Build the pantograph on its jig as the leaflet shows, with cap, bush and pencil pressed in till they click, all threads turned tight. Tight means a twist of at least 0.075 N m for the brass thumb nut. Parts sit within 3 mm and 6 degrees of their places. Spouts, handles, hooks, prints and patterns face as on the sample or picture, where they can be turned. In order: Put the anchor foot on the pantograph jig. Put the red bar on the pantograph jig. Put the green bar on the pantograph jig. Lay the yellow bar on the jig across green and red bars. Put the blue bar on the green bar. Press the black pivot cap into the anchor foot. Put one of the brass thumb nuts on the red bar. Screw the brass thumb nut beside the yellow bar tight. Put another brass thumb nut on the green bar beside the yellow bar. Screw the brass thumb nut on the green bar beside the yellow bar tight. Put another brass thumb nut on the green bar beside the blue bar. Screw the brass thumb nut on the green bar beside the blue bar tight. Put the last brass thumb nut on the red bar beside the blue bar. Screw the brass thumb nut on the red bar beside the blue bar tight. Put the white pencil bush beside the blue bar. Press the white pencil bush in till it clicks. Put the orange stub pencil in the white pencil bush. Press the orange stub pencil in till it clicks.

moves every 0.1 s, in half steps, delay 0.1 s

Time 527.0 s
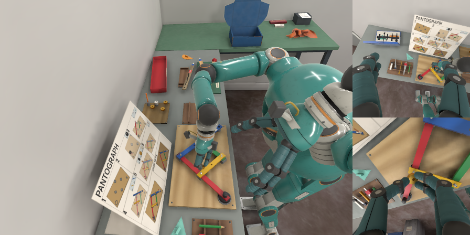C543 R510675372492599491551512585009t500488644i512514647m488515646e523626451 L529591317432574500494494600126t500575645i512426647m488426647e622589285

R497494493513500487500
R498498496511500490500
R497500498509500494500
R498500499
hold
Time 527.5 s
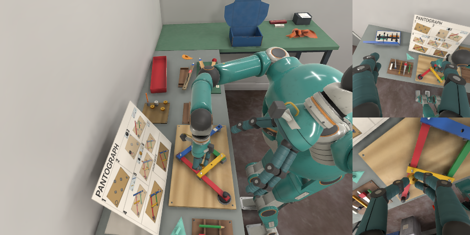C543 R510674371500600500552500586009t500488644i512514647m488515646e525624444 L529591317432574500494494600126t500575645i512426647m488426647e622589285

hold
hold
hold
R502502501496500502500
R502506504492500504500
R503518507485500509500
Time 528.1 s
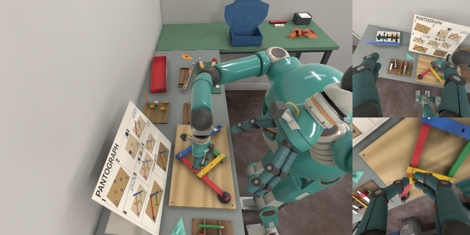C543 R510675371498600497551503586009t500488644i512514647m488515646e524625446 L529591317432574500494494600126t500575645i512426647m488426647e622589285

R504530508480500513500e485520555
R506534506483500511500
R505530503488500507500
R500522500
R497512498
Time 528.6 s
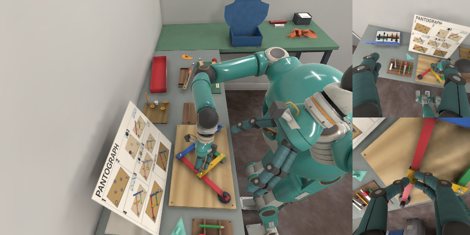C543 R511682372490598485550518585009t500488644i512515647m488515646e522630456 L529591317432574500494494600126t500575645i512426647m488426647e622589285

R498508496
R501508496
R502508497
R504510498
R502510501
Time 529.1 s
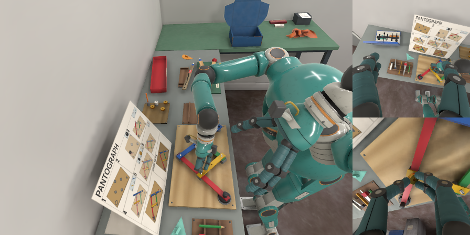C543 R511683372490598485550518585008t500490643i512515647m488516646e522631455 L529591317432574500494494600126t500575645i512426647m488426647e622589285

R499510502t500505499i500490496m500492497
R496508499
R495508497
R496508495
R497510493
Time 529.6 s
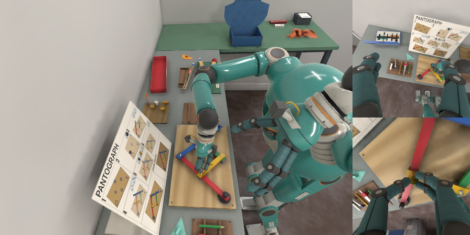C543 R511683372490598485550518585009t500490643i512516647m488516647e522631456 L529591317432574500494494600126t500575645i512426647m488426647e622589285

R496512495
R498514496
R498516496
R496518495
Rt500503499m500490496
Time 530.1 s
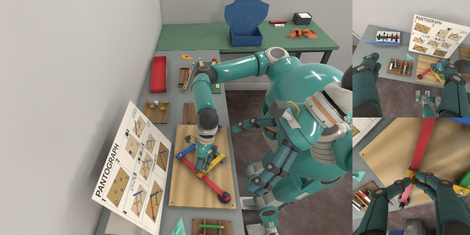C543 R511683372490598485550518585008t500491643i512517647m488517647e522631455 L530591317432574500494494600126t500575645i512426647m488426647e622589285

Rt500504499i500490497m500492497
hold
hold
hold
R499500497
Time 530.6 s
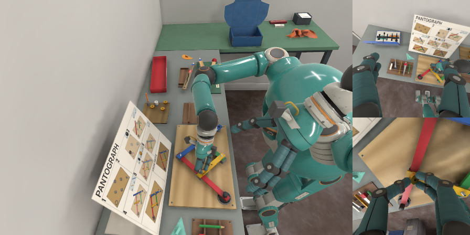C543 R510684372490598485550518585009t500491643i512517647m488517646e522631455 L529591317432574500494494600126t500575645i512426647m488426647e622589285

R499488497
R501476496
R499468497
R499466497t500506497i500490496m500492497
R498468499503500499500
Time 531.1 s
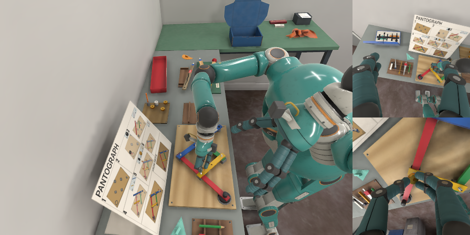C543 R510678372490598485550518585009t500489644i512515647m488516646e522628455 L529591317432574500494494600126t500575645i512426647m488426647e622589285

R498478499508500496500
R498488496513500492500
R498494496517500489500
R498496496517500489500
R497498498513500492500
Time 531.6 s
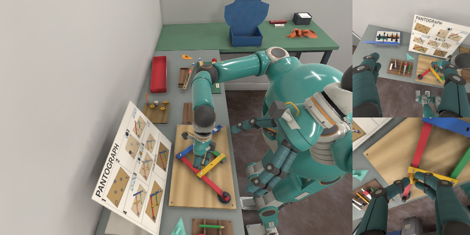C543 R510674371498600496551504586009t500489644i512515647m488516646e524625447 L529591317432574500494494600126t500575645i512426647m488426647e622589285

R497500498508500496500
hold
hold
R500500500500500500500
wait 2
R501500503496500502500
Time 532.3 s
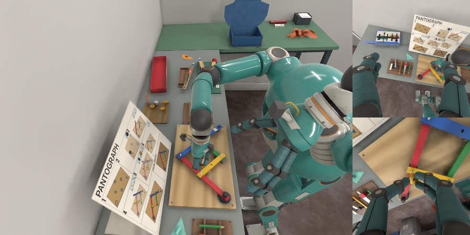C543 R509674371500600500551500586009t500489644i512515647m488516646e525624444 L529591317432574500494494600126t500575645i512426647m488426647e622589285

R501500506489500505500
R502500511479500510500
R503502517470500514500
R504512519466502516500
R505524518467502514500
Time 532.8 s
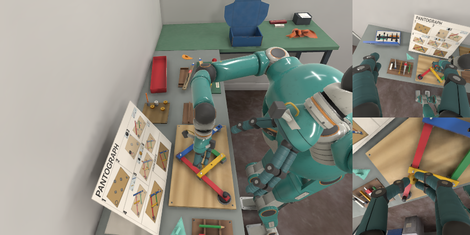C543 R510675373491598482550520584009t500489644i512515647m488516646e521629460 L529591317432574501494494600126t500575645i512426647m488426647e622589285

R507532512475500510500e495534562
R503532507484500506500
R499524502
R497514498
R499506494500500500500
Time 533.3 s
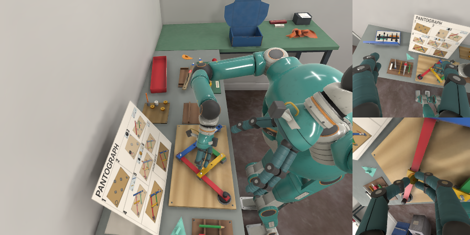C543 R510682375484593467549537579009t500489644i512515647m488516646e521635469 L529591317432574501494494600126t500575645i512426647m488426647e622589285

R503504495
hold
R503502502
R501502503
R498502503
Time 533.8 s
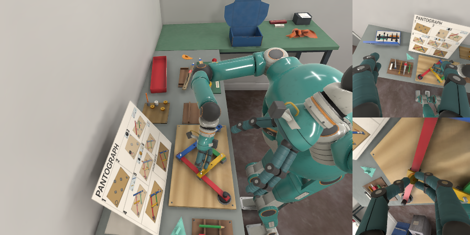C543 R511683375484593467548537579009t500489644i512515647m488516646e521636469 L529591317432574500494494600126t500575645i512426647m488426647e622589285

R496502502
R496500499
R498500496
R503500495
R502504497
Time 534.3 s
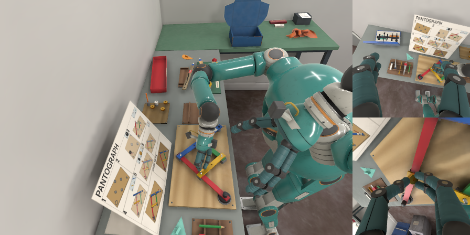C543 R510683374484593467549537579009t500489644i512515647m488516646e521636468 L529591317432574500494494600126t500575645i512426647m488426647e622589285

R501506498
R497506501
R497506501
hold
hold
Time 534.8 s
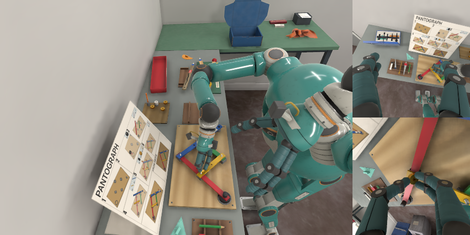C543 R511684374484593466548537579009t500489643i512515647m488516646e521636468 L529591317432574500494494600126t500575645i512426647m488426647e622589285

hold
R501504498500530500500
R502504497500562500500
R505504496500586500500
R504504493500604500500
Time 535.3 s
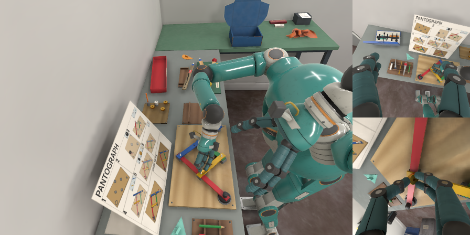C543 R511684374475593472569537562009t500490643i512515647m488516646e521636463 L529591317432574500494494600126t500575645i512426647m488426647e622589285

R504506491499614502500
R499506490499618502500
R498506489500620500500e525488407
R498508489501620498500e529452409
R495508489502620501500e535442410
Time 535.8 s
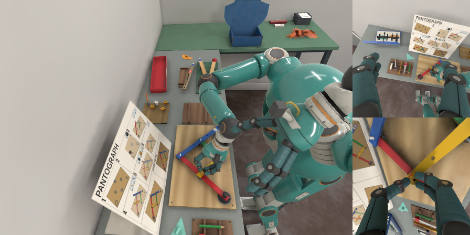C543 R512684372462592506588538471009t500490643i512515647m488516646e526632440 L529591317432574500494494600126t500575645i512426647m488426647e622589285

R493508493502620501500e539456418
R492508495500620500500e542474425
R489508495499618502500e545496431
R488508497499612502500e545512439
R488508500500608500500t500505499i500491497e548518445
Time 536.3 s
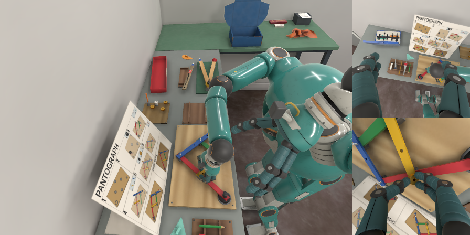C543 R511684370485592536514538408009t500490643i512515647m488516646e538626420 L529591317432574500494494600126t500575645i512426647m488426647e622589285

R490510501500594500500t500502499i500496498m500496499e547516450
R493510503500574500500t500499500i500501500m500501500e545512453
R497510505500556500500t500499500i500502500m500502500
R499510504500532500500t500498500i500504500m500503500
Rt500496500i500505500m500503500
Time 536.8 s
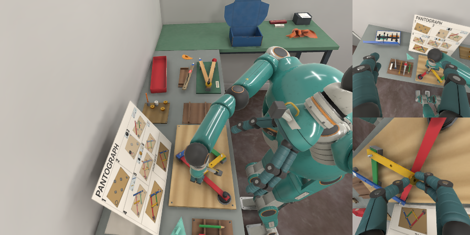C543 R510684370511593535451536420012t500488643i512516646m488519646e548628410 L529591317432574500494494600126t500575645i512426647m488426647e622589285

Rt500492501i500507500m500504500
Rt500490502m500504500
Rt500492502i500504500
R500500500t500496502i500501501m500501501
Rt500499501m500498501
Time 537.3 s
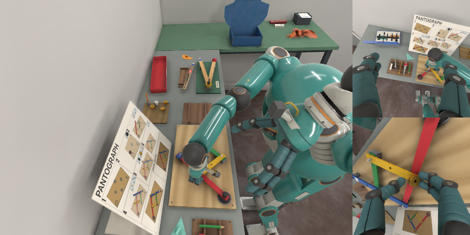C543 R510685371511593535450536421029t500477645i512523646m488524646e549628410 L529591317432574500494494600126t500575645i512426647m488426647e622589285

Ri500499500
Rm500498500
Rt500499500
Rt500497500i500502500m500502500
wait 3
R500496500t500498500i500503500m500503500
R500488500
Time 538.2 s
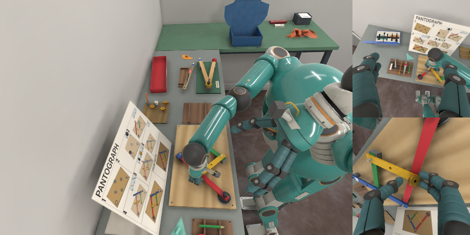C543 R510685371511593535450536421034t500474646i512525647m488525647e549628409 L529591317432574500494494600126t500575645i512426647m488426647e622589285

R498474499500502500500i500502500e511486490
R498458499500504500500e512476493
R498450499498514503500e480468516
R497452501496530507500
R498466503492550512500
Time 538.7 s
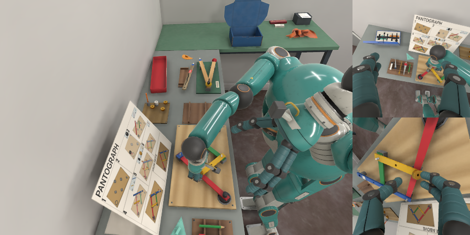C543 R509675370512594533443534425038t500472646i512527647m488527647e545621413 L529591317432574501494494600126t500575645i512426647m488426647e622589285

R499484504492570516500
R499494502491582521500
R500498500496588524500
R501498498501588524500e475492541
R501500498503586524500
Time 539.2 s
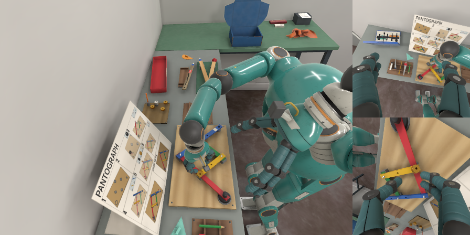C543 R509672370511598518404515478038t500472646i512527647m488527647e532619429 L529591317432574500494494600126t500575645i512426647m488426647e622589285

R501500498506574520500
R501502498505556515500
R500504500503536509500
R499504502502516504500
hold
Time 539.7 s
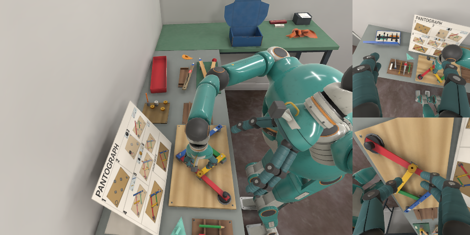C543 R509672370505599516404500530038t500472646i512527647m488527647e531619431 L529591317432574500494494600126t500575645i512426647m488426647e622589285

hold
R500500500500500500500
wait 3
R500504500500502500500
R498508499
R498518499
R500528500
